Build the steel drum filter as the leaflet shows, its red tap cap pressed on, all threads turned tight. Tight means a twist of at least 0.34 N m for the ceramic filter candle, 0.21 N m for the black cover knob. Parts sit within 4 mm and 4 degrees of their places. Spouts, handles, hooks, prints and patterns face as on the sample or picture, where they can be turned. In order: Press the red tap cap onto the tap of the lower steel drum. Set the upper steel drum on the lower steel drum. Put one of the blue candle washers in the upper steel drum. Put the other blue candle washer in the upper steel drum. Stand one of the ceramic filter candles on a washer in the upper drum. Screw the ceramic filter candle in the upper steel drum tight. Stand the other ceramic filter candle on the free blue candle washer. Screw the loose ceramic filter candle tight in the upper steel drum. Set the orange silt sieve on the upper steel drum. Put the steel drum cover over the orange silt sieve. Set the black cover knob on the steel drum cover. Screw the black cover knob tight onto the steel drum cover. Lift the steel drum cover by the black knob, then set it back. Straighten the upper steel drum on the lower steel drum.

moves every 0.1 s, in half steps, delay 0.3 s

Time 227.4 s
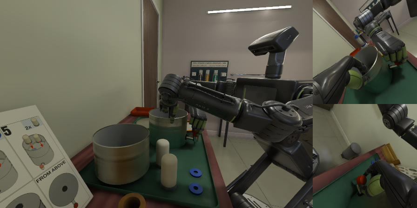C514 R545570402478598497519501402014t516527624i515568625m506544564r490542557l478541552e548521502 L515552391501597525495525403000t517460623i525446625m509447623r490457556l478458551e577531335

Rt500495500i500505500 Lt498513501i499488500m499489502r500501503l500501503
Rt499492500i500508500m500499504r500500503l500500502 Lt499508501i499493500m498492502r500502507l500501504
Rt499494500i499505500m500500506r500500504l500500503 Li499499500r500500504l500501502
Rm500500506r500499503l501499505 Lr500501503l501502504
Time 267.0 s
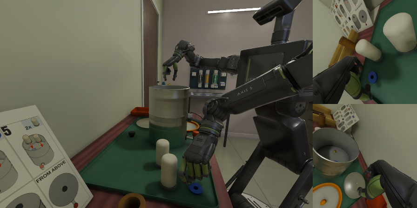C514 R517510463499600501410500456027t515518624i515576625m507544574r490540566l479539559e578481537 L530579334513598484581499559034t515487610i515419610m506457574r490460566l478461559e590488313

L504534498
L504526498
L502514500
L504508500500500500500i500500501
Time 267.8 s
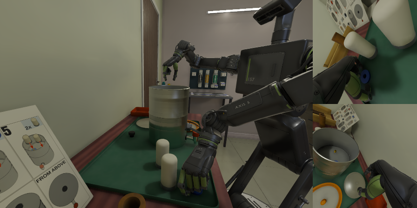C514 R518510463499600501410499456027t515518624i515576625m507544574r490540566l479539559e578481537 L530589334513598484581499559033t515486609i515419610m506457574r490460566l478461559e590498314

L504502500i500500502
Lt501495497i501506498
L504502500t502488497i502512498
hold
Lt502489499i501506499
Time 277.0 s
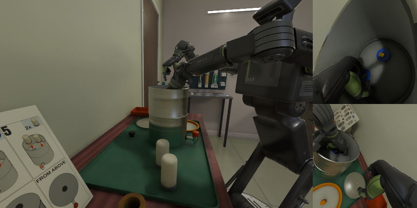C514 R517510463499600501410500456027t515518624i515576625m507544574r490540566l479539559e578481537 L508551405499597476582487444016t517477607i518435605m506456565r490458558l479459552e574480346

L502500498t500504500l500500502
Li500497500m500499502r500500502l500500502
Ll500500502
Li500501500
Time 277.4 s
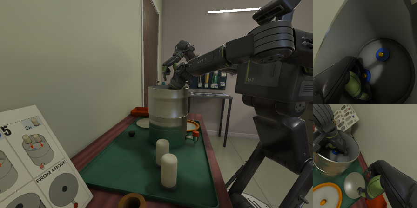C514 R517510463499600501410500456027t515518624i515576625m507544574r490540566l479539559e578481537 L508552405500597475582486444028t515484607i516423607m506457573r490460564l478460556e574480346

Ll500500501
Ll501500501
hold
L504496500
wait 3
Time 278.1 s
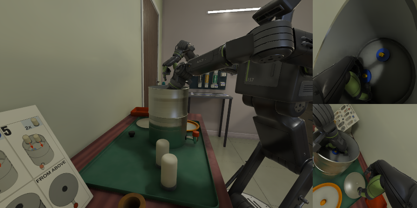C514 R517510463499600501410500456027t515518624i515576625m507544574r490540566l479539559e578481537 L508551405500597475582486444030t516484607i516422607m506456574r491460566l479461559e574480346

L502496498
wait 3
L504484498
L504464498
L504434498
L504410498e508454500
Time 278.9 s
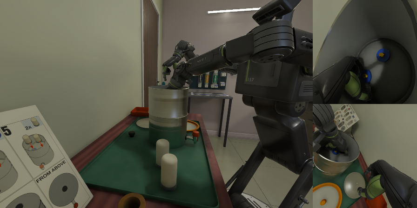C514 R517510463499600501410500456027t515518624i515576625m507544574r490540566l479539559e578481537 L508551405500597475582486444030t516484607i516422607m506456574r491460566l479461559e574480346

L504396498e510446504
L504390500e510450508
L504394498e510456508
L502402498e508460512
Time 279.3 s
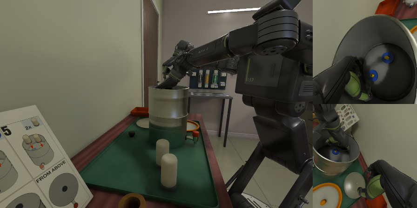C514 R517510463499600501410500456027t515518624i515576625m507544574r490540566l479539559e578481537 L508539405499597475582486444030t516484607i516422607m506456574r491460566l479461559e575473345

L502426498
L504454498
L504476498
hold
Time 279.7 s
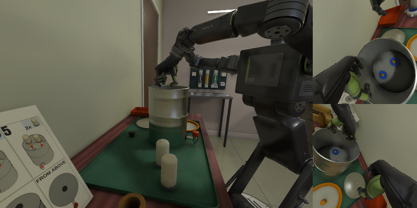C514 R517510463499600501410500456027t515518624i515576625m507544574r490540566l479539559e578481537 L508516405499597475582486444030t516484607i516422607m506456574r491460566l479461559e578463346

hold
hold
Lt501500501i500499502
Lt502504508i499493510
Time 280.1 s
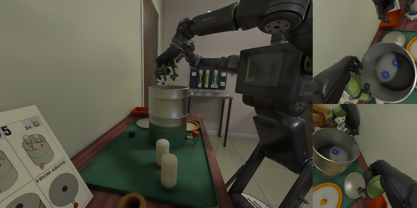C514 R517510463499600501410500456027t515518624i515576625m507544574r490540566l479539559e578481537 L508510405499597475582486444030t516484607i516422607m506456574r491460566l479461559e579460346

Lt502513515i499483516
Lt498522515i499479514
Lt498522508i501484507
Lt499514501i501491500
Lt500507499i501496499
hold
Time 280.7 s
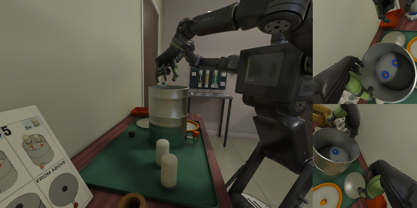C514 R517510463499600501410500456027t515518624i515576625m507544574r490540566l479539559e578481537 L508510405499597475582486444052t517497622i514404624m506456574r491460566l479461559e579460346

Li500497499
hold
L504498490500498500500t499489501i499511501
L503496476502494500500t499484502
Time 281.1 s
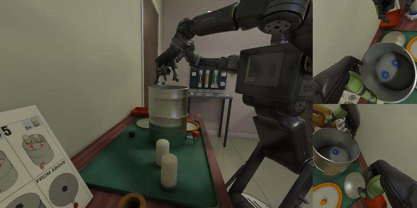C514 R517510463499600501410500456027t515518624i515576625m507544574r490540566l479539559e578481537 L508510405499597475582486444071t516512623i515395624m506456574r491460566l479461559e579460346

L503492450504490502500t500485501i500514501
L502488422506484502500t500489500i500506500
L504490402508480502500t501491500i501513501m500500499e526498435
L503498392510476502500t500497500i500504500m501500500e532500431
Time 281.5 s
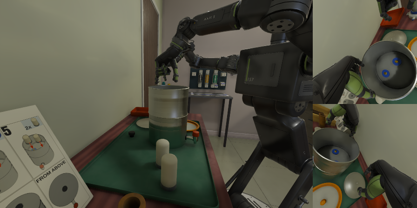C514 R517510463499600501410500456027t515518624i515576625m507544574r490540566l479539559e578481537 L508510402500597476583487446054t515500625i515405625m506456574r491460566l479461559e579460345

L503514396510474504500t501487499i501513500m500500499
L504534402508474504500t501473496i502524497m500500497r500500497l500500497
L502554410508474502500t500502500i500498500m499500500r499500500l500500501
L502568416508474502500m500500501l500500501
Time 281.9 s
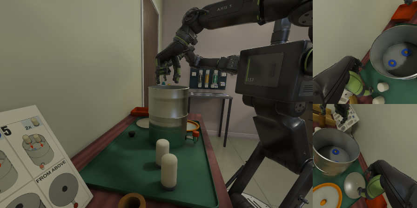C514 R517510462499600501410500456027t515518624i515576625m507544574r490540566l479539559e578481537 L508509381502598482591491460040t516491625i515416626m506456574r491460566l479461559e585460330

L502576424508476504500t499517501r500500502e521538455
L504580430508476504500e517538464
L504582434508476502500e515538470
L502586436508478502500e513544474
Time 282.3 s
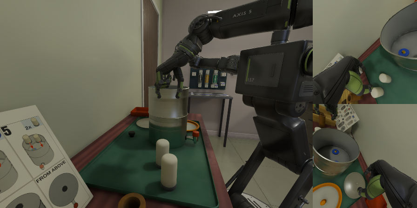C514 R517510463499600501410500456027t515518624i515576625m507544574r490540566l479539559e578481537 L509522362503599489597495478036t516488625i515417626m506456574r490460565l479461559e591466317

L502584438508478504500e513546476
L502582440508478504500e511546480
L503568450506482504500e512538484
L503548466504488502500e506526492
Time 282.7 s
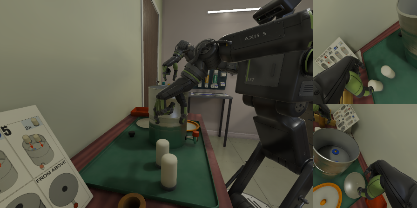C514 R517510463499600501410500456027t515518624i515576625m507544574r490540566l479539559e578481537 L509541349502600496600497495041t515491624i515415626m506456574r490460566l479461560e595475310

L504524482502494502500
L502506492
L502498498500498500500
hold
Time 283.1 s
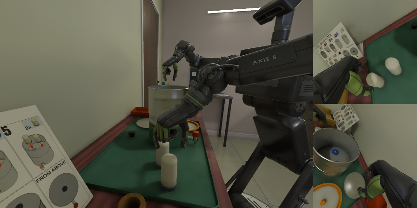C514 R517510462499600501410500456027t515518624i515576625m507544574r490540566l479539559e578481537 L509554339501600500600499506041t515491624i515415626m506456574r490460566l479461560e597483306

L502498500
L502504500
L502516500500502500500
L502528500
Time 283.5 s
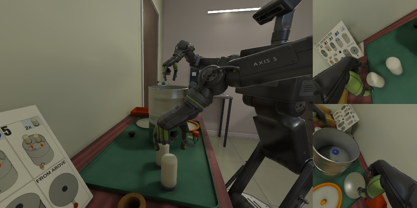C514 R517510463499600501410500456027t515518624i515576625m507544574r490540566l479539559e578481537 L509554339501600500600499508041t515491624i515415626m506456574r490460566l479461560e598483306

L502534498
L504536500
L502530500
L502520500
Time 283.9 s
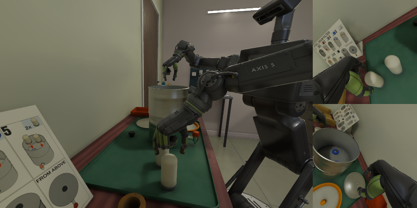C514 R517510463499600501410500456027t515518624i515576625m507544574r490540566l479539559e578481537 L509559339501600500600499507041t515491624i515415626m506456574r490460566l479461560e597485306

L502506498
hold
Lt500492500i500505500
Lt500487500i500511500
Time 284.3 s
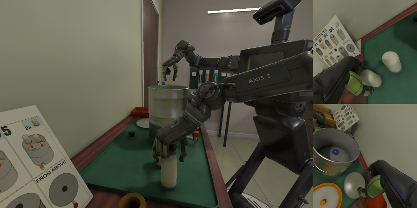C514 R517510462499600501410500456027t515518624i515576625m507544574r490540566l479539559e578481537 L509565339501600500600499507041t515491624i515415626m506456574r490460566l479461560e596489307

Li500511500
Lt500497500i500503500
Lt501490498i501510498m500500498r500500498l500500498
Lt502479495i502520495m500500497r500500497
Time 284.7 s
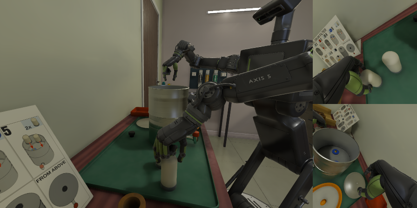C514 R517510463499600501410500456027t515518624i515576625m507544574r490540566l479539559e578481537 L509565339501600500600499507029t515483624i515422626m506456574r490460566l479461560e596489307

Lt502473493i503526493m500500497l501500497
Lm500500497r500500497
Lt502471492i503528492m500500497r500500497l501500498
Lm500500497r500500497l500500498
Lm500500497r500500497l500500498
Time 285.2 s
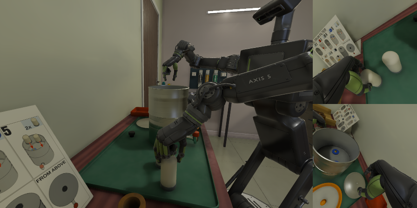C514 R517510463499600501410500456027t515518624i515576625m507544574r490540566l479539559e578481537 L509565339501600500600499507026t515481624i515424625m506456571r490460563l479461557e596489307

hold
Lt502473493i504527493m500500497r500499497l500499498
Lt502474493i504526493m500500497l500499498
Li503525494l500499498
Lt501475494i502524494m500499498r499499499
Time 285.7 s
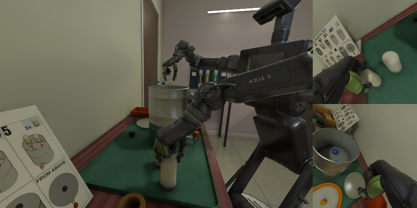C514 R517510463499600501410500456027t515518624i515576625m507544574r490540566l479539559e578481537 L509565339501600500600499507025t515481624i515424625m506456567r491460560l479460554e596489307

Lr499499499l500499499
L504496500t502476494
L504488500
L502474500t502477495i503523495r500499499
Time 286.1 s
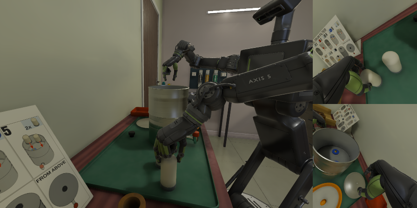C514 R517510463499600501410500456027t515518624i515576625m507544574r490540566l479539559e578481537 L509565339501600500600499507026t515481624i515424625m506456564r490459557l479459552e596489307

Re498498498 L502454502e502474500
L504434506500498500500e502460500
L506414516500496500500r500499499
L505400526500496500500
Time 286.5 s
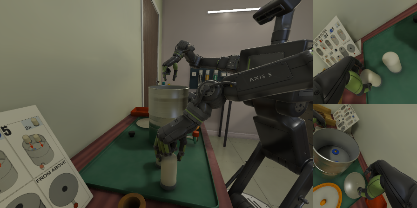C514 R517510462499600501410500456027t515518624i515576625m507544574r490540566l479539559e578481537 L509563339501600500600499507026t515481624i515424625m506455563r490458557l478458551e597488307

L507396530500496500500
L505394530500496500500e500448512
L507396530500496500500e498448516
L507396530500496500500e498450518
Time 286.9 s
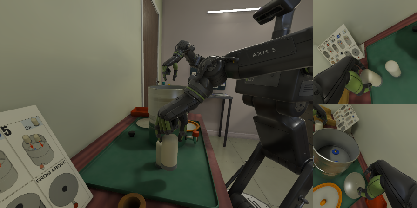C514 R517510462499600501410500456027t515518624i515576625m507544574r490540566l479539559e578480537 L509546342501600500600499509026t515481624i515424625m506455563r490457556l478458551e598479306

L507396530500496500500e497450522
L507396532500496500500
L507402538500494500500
L507406548500494500500
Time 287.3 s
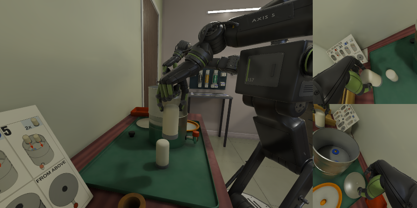C514 R517510463499600501410500456027t515518624i515576625m507544574r490540566l479539559e578480537 L510524349500600500599500512026t515481624i515424625m506455563r490457556l478458551e598468309

L510414560502494500500
L512424572502494500500e483454552
L512438584500494500500e480456563
L512452592e478464567
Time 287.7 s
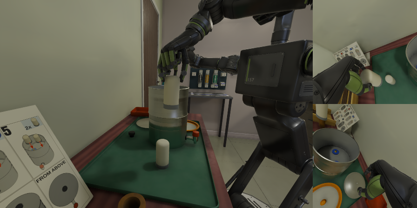C514 R517510462499600501410500456027t515518624i515576625m507544574r490540566l479539559e578480537 L511503358500600500599500516026t515481624i515424625m506455563r490457556l478458551e596458315

L514468598500496500500e476472571
L515480600500494500500e476478575
L515492602500494500500e474486577
L515500602500496500500e476492579
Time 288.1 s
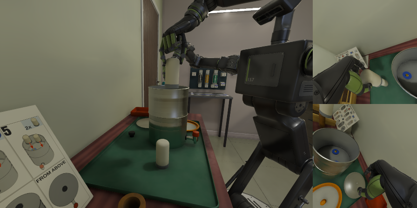C514 R517510463499600501410500456027t515518624i515576625m507544574r490540566l479539559e578480537 L512489376501600500598499520026t515481624i515424625m506455563r490457556l478458551e593449328

L515504602502496500500e478494585
L515504602502496502500e476506583
L514502598500496502500e474518583
L512504590500496500500
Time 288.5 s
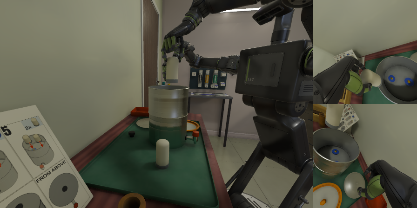C514 R517510463499600501410500456027t515518624i515576625m507544574r490540566l479539559e578480537 L515488398501600500597499524026t515481624i515424625m506455563r490457556l478458551e588445344

L510504566
L509500542
L506498516502498502500
L504496502
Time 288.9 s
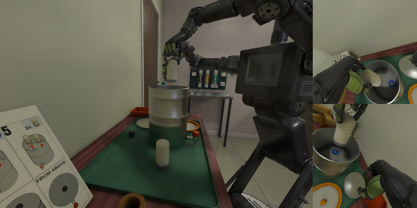C514 R517510463499600501410500456027t515518624i515576625m507544574r490540566l479539559e578480537 L517489419501600500596499527026t515481624i515424625m506455563r490457556l478458551e583447362

L502496496500500500500
hold
L504498500
hold
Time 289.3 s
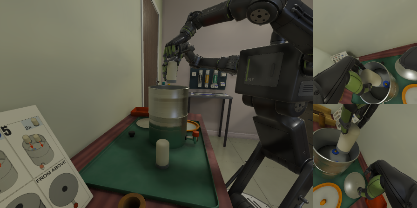C514 R517510463499600501410500456027t515518624i515576625m507544574r490540566l479539559e578480537 L517489425500600501596500528026t515481624i515424625m506455563r490457556l478458551e583448367

hold
hold
L506496498
hold
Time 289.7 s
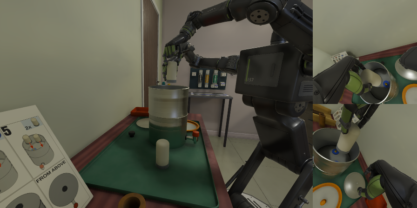C514 R517510463499600501410500456027t515518624i515576625m507544574r490540566l479539559e578480537 L517489425501600500596499528026t515481624i515424625m506455563r490457556l478458551e583448367

L504496498
hold
hold
L502514498
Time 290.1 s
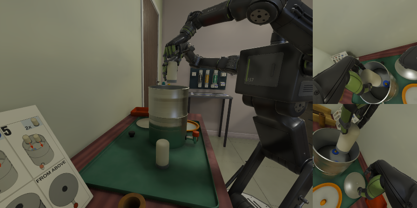C514 R517510463499600501410500456027t515518624i515576625m507544574r490540566l479539559e578480537 L518489425500600500596499528026t515481624i515424625m506455563r490457556l478458551e583448367

L502532496502500498500
L500560494e476544489
L498582494502500498500e472558485
L500596498e470568487
L502592500502500500500e472572489
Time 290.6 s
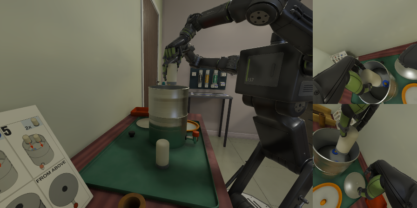C514 R517510463499600501410500456027t515518624i515576625m507544574r490540566l479539559e578480537 L517493425501600501596499528026t515481624i515424625m506455563r490457556l478458551e582449366

L506578500e478566493
L506556498e486550498
L504536498e490536502
L504524498e494526500
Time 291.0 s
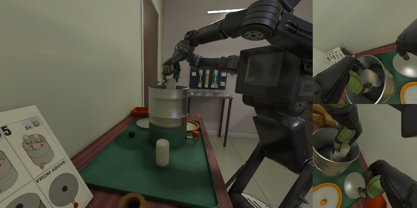C514 R517510462499600501410500456027t515518624i515576625m507544574r490540566l479539559e578480537 L517513425502600502596497528026t515481624i515424625m506455563r490457556l478458551e575463362

L502516498e494524504
L502514498e494524506
L502506498
L504500498t501476494i503522495
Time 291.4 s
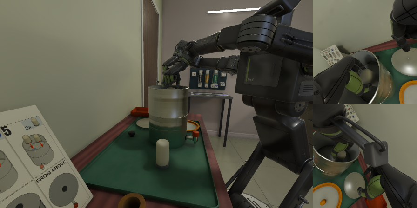C514 R517510463499600501410500456027t515518624i515576625m507544574r490540566l479539559e578480537 L517523425502600502596497528026t515481624i515424625m506455563r490457556l478458551e573472361

hold
hold
L502500500500528500500t501474493i502524494
L502500500500560500500
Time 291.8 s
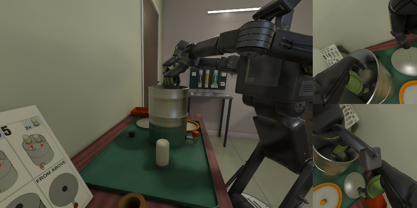C514 R517510463499600501410500456027t515518624i515576625m507544574r490540566l479539559e578480537 L517525425502600502596498528026t515481624i515424625m506455563r490457556l478458551e573474361

L502500498500586498500
L502500498500598498500
L500500500500598500500e505522458
L502500500502594500500
